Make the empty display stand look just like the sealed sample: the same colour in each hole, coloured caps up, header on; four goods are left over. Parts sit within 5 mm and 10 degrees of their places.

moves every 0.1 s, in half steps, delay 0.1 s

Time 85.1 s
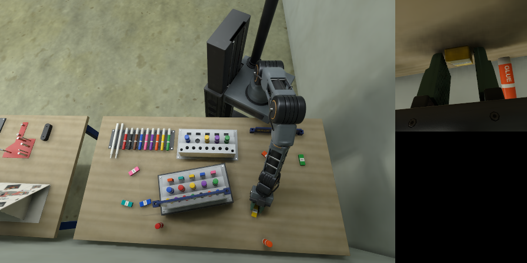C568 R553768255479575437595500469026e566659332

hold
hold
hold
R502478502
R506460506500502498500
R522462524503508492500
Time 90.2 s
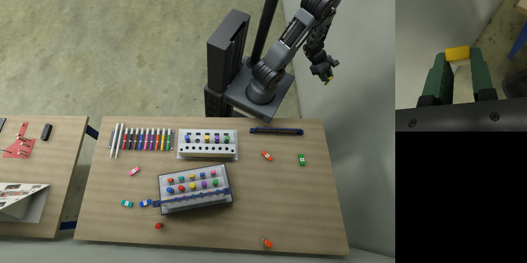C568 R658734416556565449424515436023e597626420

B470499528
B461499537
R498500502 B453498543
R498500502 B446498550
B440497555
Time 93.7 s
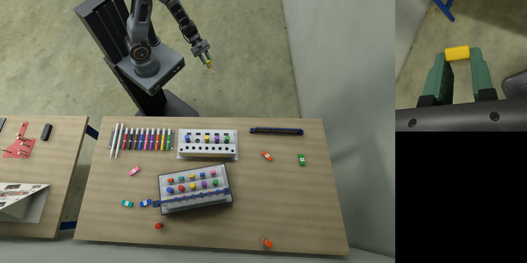C568 R498734451546565440415515450023e440626465

R502500502 B485501483
B495501493
B506501492
B517501479
B529500460
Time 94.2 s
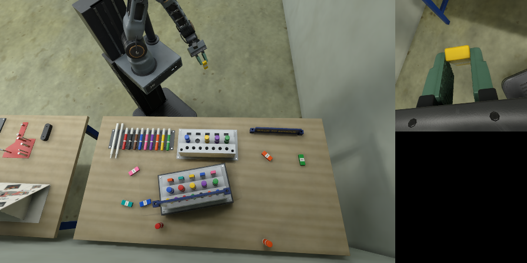C568 R494734449543565437412515454023e436626467

B539499444
R502502494 B547498434
B554497428
B557496423
B559496422
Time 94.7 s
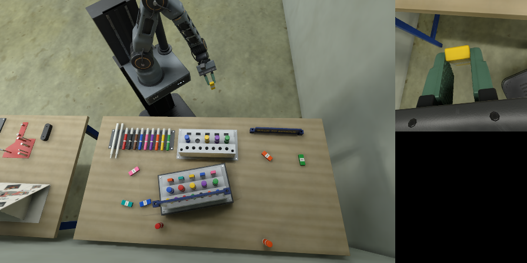C568 R505734409529565430405514474023e450626442

B557495425
R498498500 B553496430
B547496440
B539497452
B528498466
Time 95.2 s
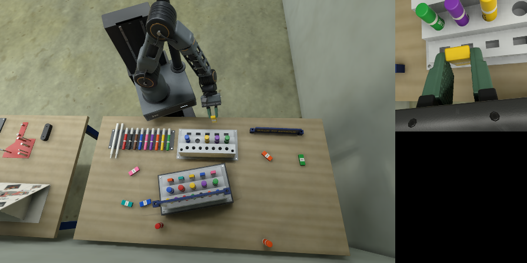C568 R504734360510565425401514499023e460626405

B517499482
R500498506
hold
hold
hold
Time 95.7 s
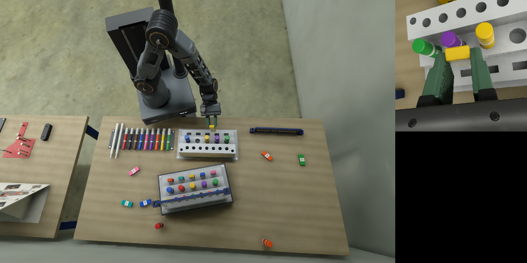C568 R503734351507565424401515504023e461626394

hold
hold
R489526511501500508500 B500500500
R477554520503498516500
R471566518503498518500
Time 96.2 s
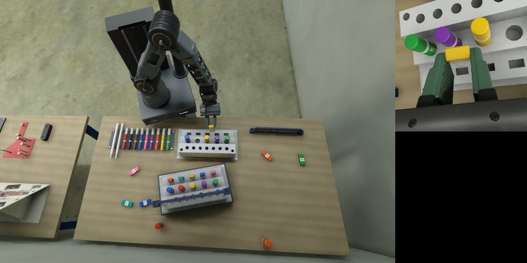C568 R501738352504565425401510504023e463627395

R469566510505500518500
R480556505503500512500
R494540502
R498520502
hold
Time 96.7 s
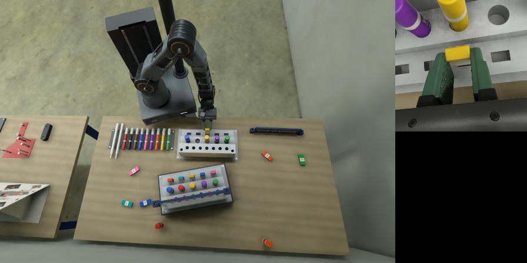C568 R496752354497567426400499503023e477636394

hold
R500500500
hold
R500504498
R502510498
R502516498
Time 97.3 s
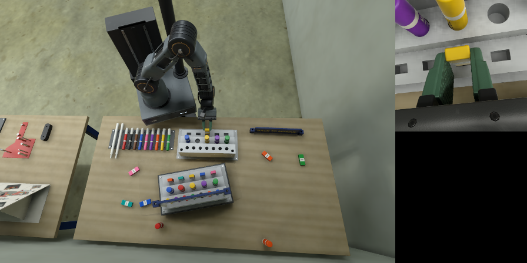C568 R496753354498567426400500503023e478637394

R500518500
R500522500
R500522500
R500516500
R500510500
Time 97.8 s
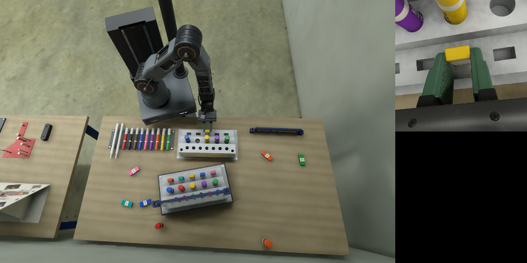C568 R496758354497567426400499503023e482641393

hold
hold
R500500500500500500511
hold
hold
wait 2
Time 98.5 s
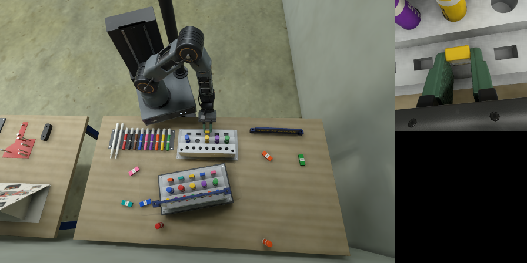C568 R496759354497567426400499503026e484642393

hold
hold
hold
R500480502
R500460506
R495446508502498500500
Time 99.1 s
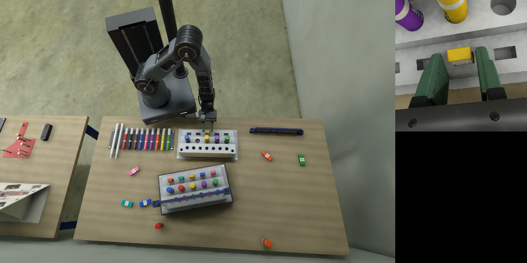C568 R497757354497567426400500503034e482641393

R496440502504494502500
R499440482508486505500
R501442462510478507516
R502446446511472509500
R502452440513468509500
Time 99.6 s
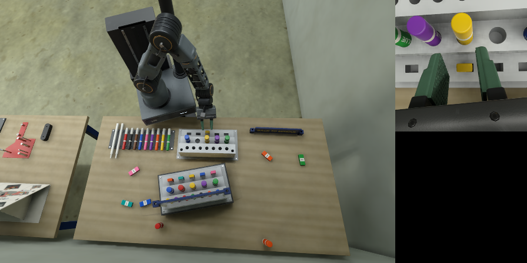C568 R496741349504572430401496489034e464628392

R496460438513466509500
R490468439513464509500
R482476445512464507500
R472484448512466507500
R459496453511466509500
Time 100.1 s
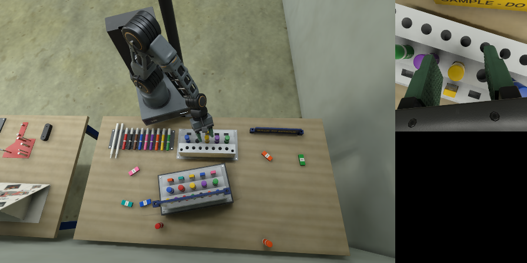C568 R494732333519581445410492457050e446621388

R453502455510464507500
R445506460510464507500
R436508467510466507500
R428512473510464507500
R421514476508464505500
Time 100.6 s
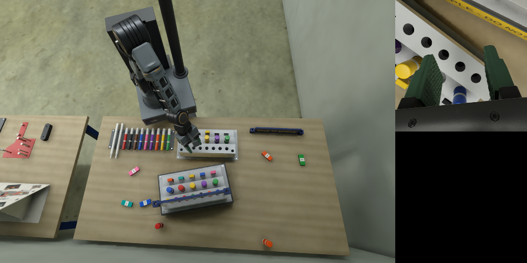C568 R479733323530588462430493429050e438620384

R419516478506464502500
R417518480506464502500
R413518482506462502500
R411518484504462502500
R411520486502464502500
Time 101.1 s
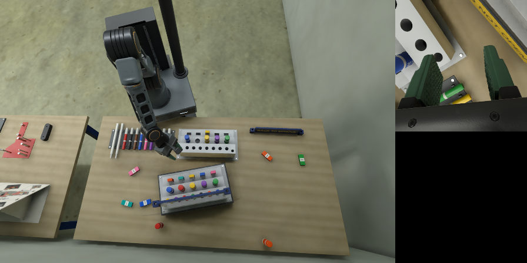C568 R456737317539590480460497408050e431622376

R411522484502464500500
R409522482502462498500
R409522480502462498500
R411522478502462500500
R414524474502462500500
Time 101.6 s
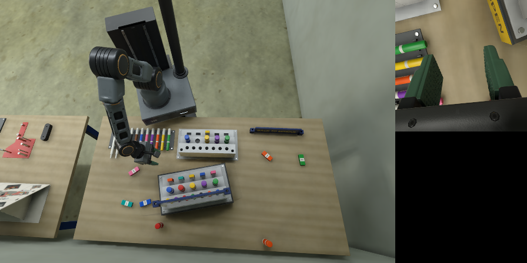C568 R431743312545589497495499400050e420628363

R414524470502464498500
R414524468502464498500
R414522466502462498500
R414522466500462498500
R416522466500464498500
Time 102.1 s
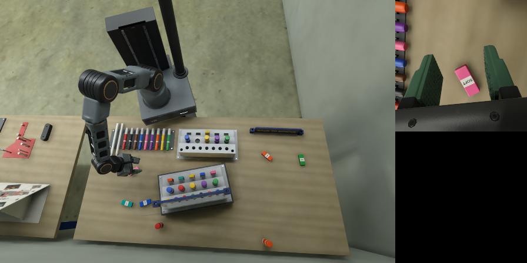C568 R407749304546588515531501405050e407640349

R420522466502464498500
R432520471502470498500
R449520480500476498500
R476526492498484500500
R500532502
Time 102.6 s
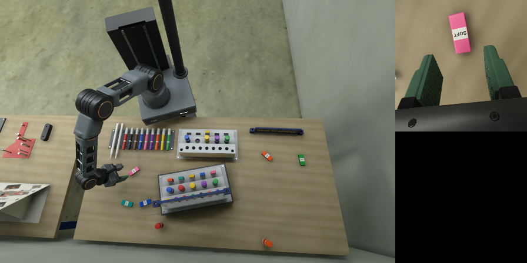C568 R389755297542586529556500417050e397655340

R506522504500498502500
hold
hold
hold
R510518503
R517534509500500498500
